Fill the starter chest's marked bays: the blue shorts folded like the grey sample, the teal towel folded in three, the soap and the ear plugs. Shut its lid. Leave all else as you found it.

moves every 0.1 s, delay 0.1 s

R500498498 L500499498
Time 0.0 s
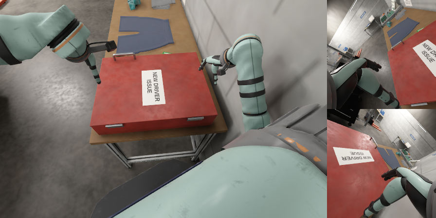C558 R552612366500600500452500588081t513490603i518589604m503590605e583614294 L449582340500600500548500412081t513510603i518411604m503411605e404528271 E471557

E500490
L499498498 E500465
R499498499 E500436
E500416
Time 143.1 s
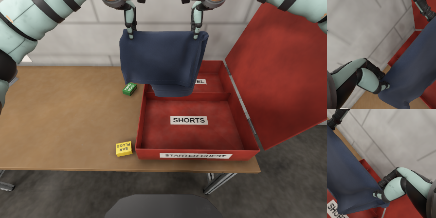C551 R529553371500600500491500600003t514526605i518542605m503542605e591524305 L479553371500600500492500400002t513474604i518459605m503459606e420538308 E500549

hold
hold
hold
hold
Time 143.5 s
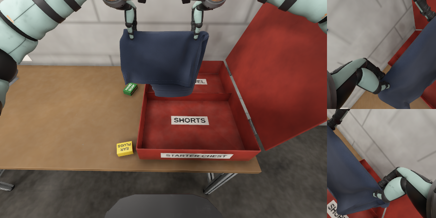C551 R529553371500600500491500600003t514526605i518542605m503542605e592524305 L480553371500600500492500400002t513474604i518459605m503459606e421538308 E500549

R501498498
hold
hold
hold
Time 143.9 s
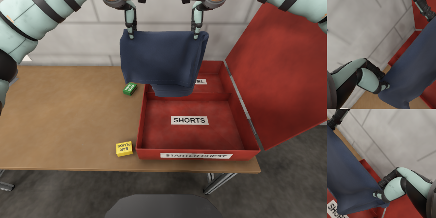C551 R529553371500600500491500600003t514526605i518542605m503542605e592524305 L480553371500600500492500400002t513474604i518459605m503459606e421538308 E500549

hold
hold
hold
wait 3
Re498507503
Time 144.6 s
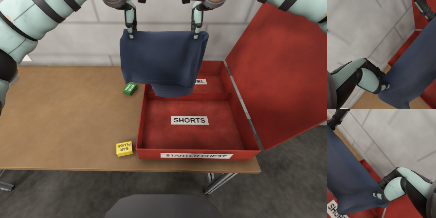C551 R529553371500600500491500600003t514526605i518542605m503542605e592524305 L479553371500600500492500400002t513474604i518459605m503459606e421538308 E500549

Re497521507
Re493533511 Le502501501
R500499499e488538512
Re486538510
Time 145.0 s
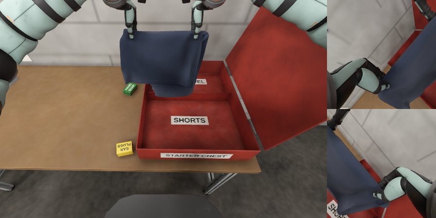C551 R529553371500600500491500600003t514526605i518542605m503542605e589537309 L480553371500600500492500400002t513474604i518459605m503459606e421538309 E500549

Re481538509
Re477537508
Re473535506
Re469533504
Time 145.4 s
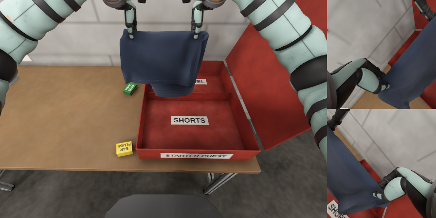C551 R529553371499600500491500600003t514526605i518542605m503542605e583549311 L479553371500600500492500400002t513474604i518459605m503459606e421538308 E500549

Re473524502
hold
hold
L501498498
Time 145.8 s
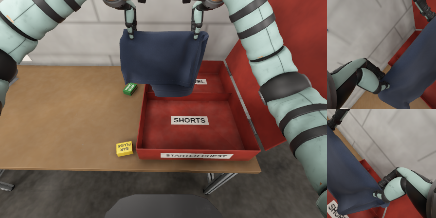C551 R529554371499600500491500600003t514526605i518542605m503542605e574559312 L480553371500600500492500400002t513474604i518459605m503459606e421538308 E500549

hold
hold
hold
hold
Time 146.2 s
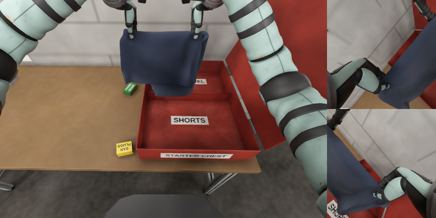C551 R529553371500600500491500600003t514526605i518542605m503542605e574559312 L480553371500600500492500400002t513474604i518459605m503459606e421538308 E500549

hold
R503500500 L502500500
R505503503 L504503503
R508506505 L507506506
R510508507 L509508508
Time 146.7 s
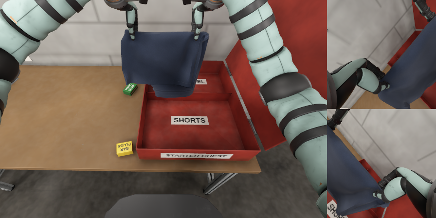C551 R531555373500600500491500600003t514526605i518542605m503542605e575560312 L481555373500600500492500400002t513474604i518459605m503459606e423539309 E500549

R510509509 L509510509
R510510509 L510511509
R510511509 L510511509
R510511508 L509511509
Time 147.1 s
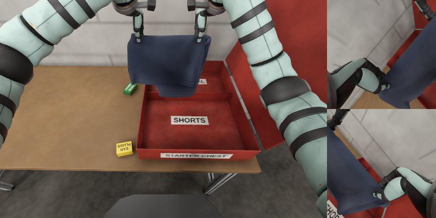C551 R535560377500600500491500600003t514526605i518542605m503542605e576563311 L485560377500600499492499400002t513474604i518459605m503459606e428542311 E500549

R510510508 L509511508
R510511509 L509511508
R510512509 L509511509
R510511508 L509511509
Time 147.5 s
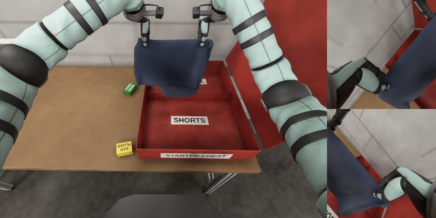C551 R539566382500600500491500600003t514526605i518542605m503542605e578565310 L489566382500600499492499400002t513474604i518459605m503459606e434545312 E500549

R510511508 L508512509
R509512508 L508512509
R509512509 L509512509
R509511509 L509512509
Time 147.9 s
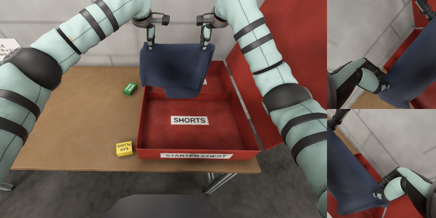C551 R543572387500600500491500600003t514526605i518542605m503542605e579567310 L493572387500600499492499400002t513474604i518459605m503459606e440547313 E500549

R510511509 L509512509
R510512510 L509512509
R510512510 L509512510i495527482
R510512509 L509512510
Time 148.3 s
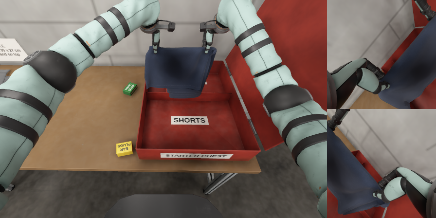C551 R547579392500600500491500600003t514526605i518542605m503542605e580567309 L497579392500600499492499400002t513474604i518459605m503459606e448549313 E500549

R509513509 L508513509
R507513508 L507513508
R505513506 L505513507
R504514505 L503514505
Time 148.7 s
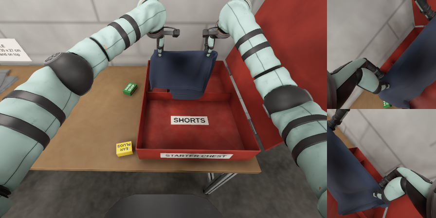C551 R551585397500600500491500600003t514526605i518542605m503542605e579568309 L501585397500600499492499400002t513474604i518459605m503459606e458549312 E500549

R502515503 L502514502
R501515501 L500514501
R500513500 L499514500
R499511500 L498512498
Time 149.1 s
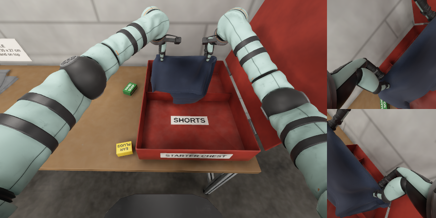C551 R552592399500600500491500600003t514526605i518542605m503542605e579570309 L503592399500600499492499400002t513474604i518459605m503459606e462551311 E500549

R500509499 L498509497
R499506498 L498506497
hold
hold
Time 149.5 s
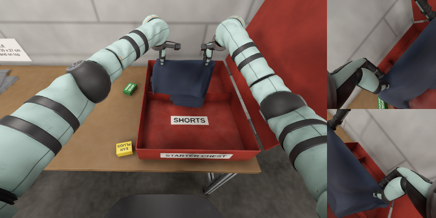C551 R552597399500600500491500600003t514526605i518542605m503542605e579572308 L503597399500600500492500400002t513474604i518460605m503459606e464553311 E500549

hold
hold
hold
hold
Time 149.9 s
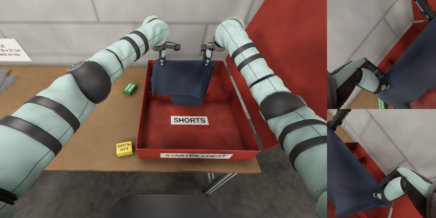C551 R552597399500600500491500600003t514526605i518542605m503542605e579572308 L503597399500600500492500400002t513474604i518460605m503459606e464553311 E500549

hold
hold
hold
hold
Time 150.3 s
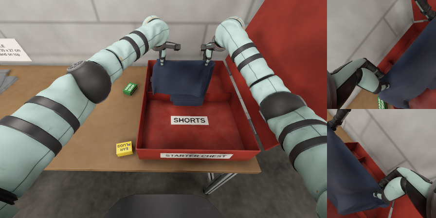C551 R552597399500600500491500600003t514526605i518542605m503542605e579572308 L503597399500600500492500400002t513474604i518460605m503459606e464553311 E500549

hold
hold
hold
hold
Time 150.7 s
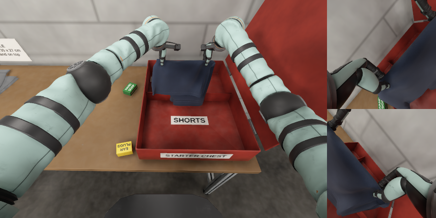C551 R552597399500600500491500600003t514526605i518542605m503542605e579572308 L503597399500600500492500400002t513474604i518460605m503459606e464553311 E500549

hold
hold
hold
hold
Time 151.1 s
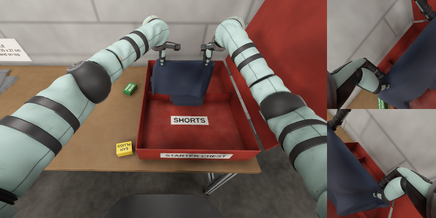C551 R552597399500600500491500600003t514526605i518542605m503542605e579572308 L503597399500600500492500400002t513474604i518460605m503459606e464553311 E500549

hold
hold
hold
hold
R500499497501500500500 L498499496501500500500
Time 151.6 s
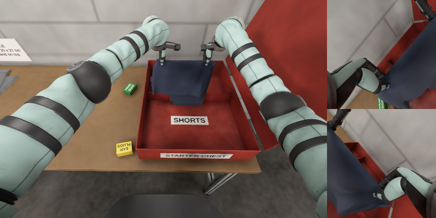C551 R552597399500600500491500600003t514526605i518542605m503542605e579572308 L503597399500600500492500400002t513474604i518460605m503459606e464553311 E500549

R500501496502500500500 L498501494503500500500
R499502494504500499500 L498502493504500500500
R499504493505500499500 L498504492504500500500
R500505492505500500500 L498505491505500500500
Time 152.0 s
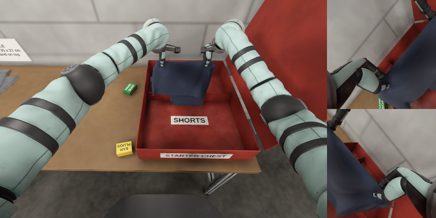C551 R552598398500600505491495599003t514526605i518542605m503542605e582576306 L503599398499600504492504400002t513474604i518459605m503459606e456557312 E500549

R500506491505500500500 L498505490505500500500
R500506490505500500500 L498506490505500500500
R499507490505500500500 L499507490505501500500
R500507490505500500500 L499507489505501500500e487507499
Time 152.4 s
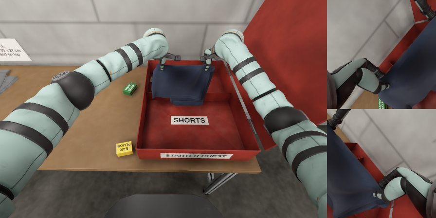C551 R552602395500599513491487599003t514526605i518542606m503542605e586583302 L503602395499599512492512401002t513474604i518459605m503459606e448562312 E500549

R500507489505500500500 L498508489505500500500
R499508488505500500500 L498508488505500500500
R499508488505500500500 L498508488505500499500
R500508488505500500500 L499508487505500499500
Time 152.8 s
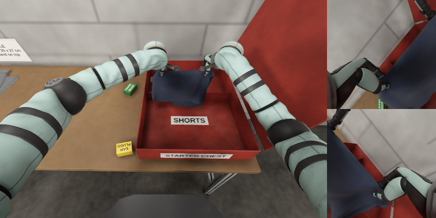C551 R552606391500598520491480598003t514526605i518543606m503542605e589590296 L502606391499598520491520402002t513474604i518459605m503459606e442566311 E500549

R500508487505500500500 L499508487505500500500
R500509486505500500500 L499509486505500500500
R500509486506500500500 L499509486505500500500
R499509485506500500500 L499509485505500500500
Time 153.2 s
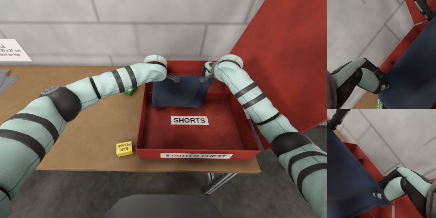C551 R552611386500596528491472596003t514527604i518543606m503542605e593596289 L502611386500596528491528404002t513474604i518459605m503459606e438572309 E500549

R499509485505500500500 L499509485505500500500
R499508487504500500500 L499508486505500500500
R499507488504500500500 L499507488504500500500
R500505490503500500500 L499506490503500500500e497504498
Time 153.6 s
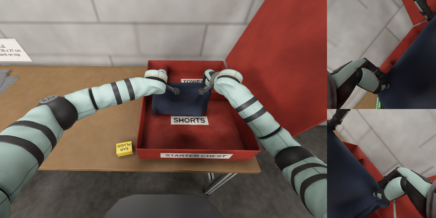C551 R552615381500594535491465593003t514527604i518543606m503542606e595602283 L502615381500594535491535407002t513474604i518459605m503459606e435577307 E500549

R500503493502500500500 L499504493502500500500
R499501496 L499500496
L499499498
R500498499
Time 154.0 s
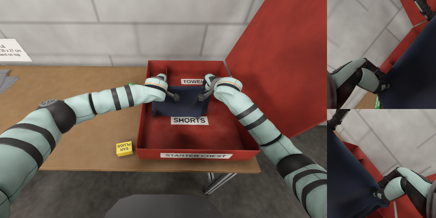C551 R552617379500593538491463592003t514527604i518543606m503542606e595603281 L502617379500593537491537408002t513474604i518459605m503459606e434578306 E500549

hold
hold
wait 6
R499501497 L499501497
R499505495 L499505495
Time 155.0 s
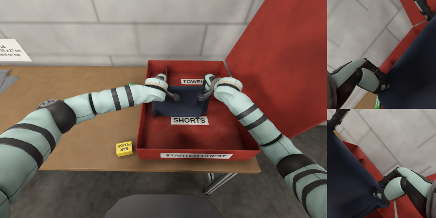C551 R552618378500593537491463592003t514527604i518543606m503542606e596603281 L502618378500593537492537407002t513474604i518459605m503459606e434578306 E500549

R500506493 L499506493
R500505491 L499505491
R500504488 L499504488
R499502485499500500500 L499503485499500500500
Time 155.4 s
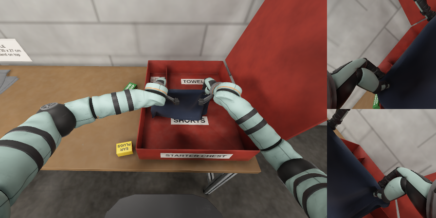C551 R552621375500593538491463592003t514527604i518543606m503542606e596605277 L502621375500593537491537407002t513474604i518459605m503459606e433581305 E500549

R499501482 L499501482
R500501482499500500500 L499500482499500500500
R500501482498500500500 L499501482498500500500
R500501483498500500500 L499502483e496503498
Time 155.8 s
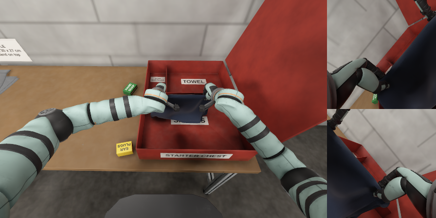C551 R552622367500594535491465593003t514527604i518543606m503542606e598608273 L502622367500594535491535407002t513474604i518459605m503459606e430584303 E500549

R500502485498500500500 L499503484498500500500
R500504486496500500500 L499504486496500500500
R500506487495500500500 L499505487495500500500
R499507487496500500500 L499507488496500501500
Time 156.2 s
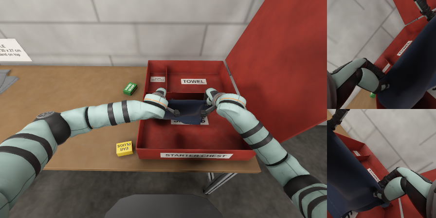C551 R552624361500595530491470595003t514527604i518543606m503542606e599610269 L502624361500595530491530405002t513474604i518459605m503459606e429586301 E500549

R499508488496500500500e503501496 L499508488496500500500
R500509488495500500500 L499509488495500500500
R500510488495500500500 L499510488495500500500
R500510489496500500500 L500511488495500500500
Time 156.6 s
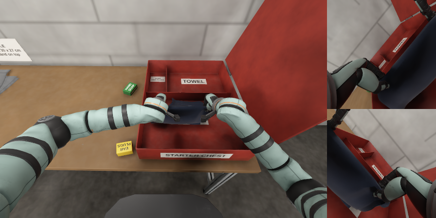C551 R552629356500597524491476597003t514527604i518543606m503542605e600610267 L502629356500597524491523403002t513474604i518459605m503459606e429588300 E500549

R499511489496500500500 L499511489496500500500
R499511488495500500500 L499511489496500500500
R500512488495500500500 L499512488495500500500e500502498
R500512489495500499500 L499512488495500500500
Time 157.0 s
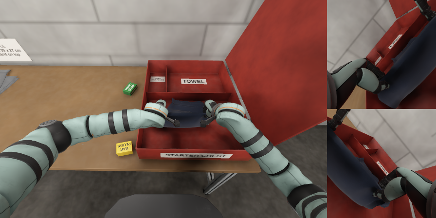C551 R552635351500599517491483598003t514527605i518543606m503542605e600612264 L502635351500599517491517402002t513474604i518459605m503459606e429590298 E500549

R500511489496500499500 L499511489496500500500
R500510489496500500500 L499511489496500500500
R499510488495500500500 L499510488495500500500
R499510488495500500500 L499510488494500500500i495527482
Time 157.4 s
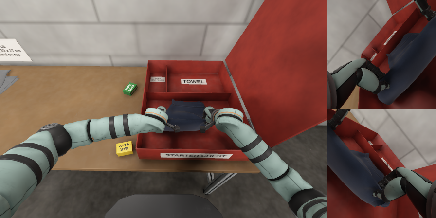C551 R552640347500599511491489599003t514527605i518543606m503542605e600613262 L502640347500599511492511401002t513474604i518460605m503459606e429592297 E500549

R500510488495500500500 L499510488495500500500
R500511488494500500500 L499510488495500500500
R500511487494500500500 L499510488494500500500
R500510487495500500500 L499511488494500500500
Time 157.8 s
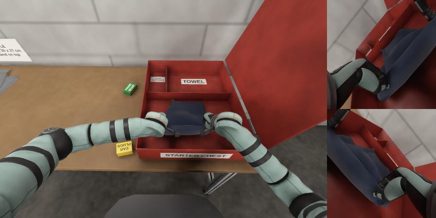C551 R552646341500600502491498600003t514526605i518542606m503542605e600614259 L502646341500600502492502400002t513474604i518460605m503459606e429595295 E500549

R499510488495500500500 L499511487495500500500
R499510488494500500500 L499510487495500500500
R500509488494500500500 L499510488494501500500e501501500
R500509488495500500500 L499509488494501500500
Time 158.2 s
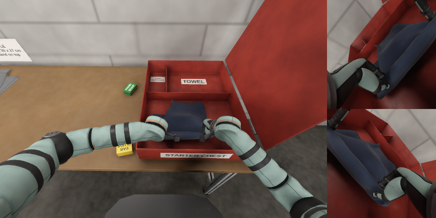C551 R552651336500600494491506599003t514526605i518542606m503542605e599615257 L502652336500600493491493401002t513474605i518460605m503459606e429597294 E500549

R500508489495500500500 L499507489495500500500
R500507489494500500500 L500507489495500500500
R500506490494500500500 L500506490494500500500
R499505490494500500500 L499504490494500500500
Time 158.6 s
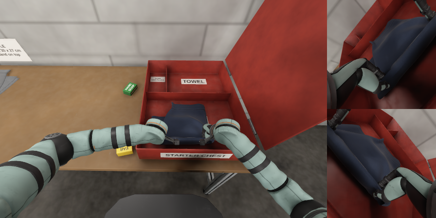C551 R552655331500599486491514599003t514526605i518542605m503542605e599615255 L503655331500599485491485402002t513474605i518460605m503459606e429598293 E500549

R500503491495501500500t505542476 L499503492495500500500
R500502493496500500500 L499503493496500500500
R500501495497500500500 L499501494497500500500
R500500496497500500500 L499500496497500500500
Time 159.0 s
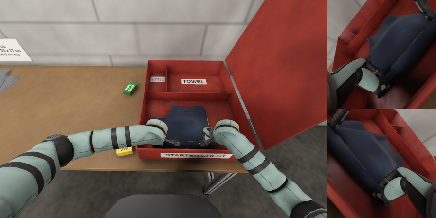C551 R552657328500598479491521597003t514526605i518542605m503542605e599616255 L503657328500598479491479403002t513474605i518460605m503459606e429599292 E500549

L499500498
hold
hold
R500498499499500500500t505542477i496472483 L499499498499500500500t505459478i495526483m502515491
R500498498498500500500t503533485i498482490m501494495 L499498498498500500500t504468485i497517490m501508494
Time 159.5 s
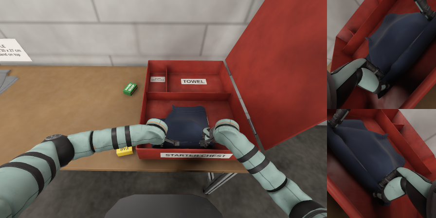C551 R552657328500597478491522597003t514526605i518542605m503542605e599616255 L503657328500597478491478403002t513474605i518460605m503459606e429599292 E500549

R500498498497500500500t500511496i500503499m500507499 L499498498497500500500t501489496i500494500m500492499
R500498498496500500500t499494499i500512499m500516500 L499498498496500500500t500505500i500482501m500483500
R499497498496500500500t499491499i500517499m499516500 L500498497495500500500t500508500i499482500m500485499
R499497498496500500500t498489500i499515499m499515501 L500497497495500500500t499511500i499484498m501485499
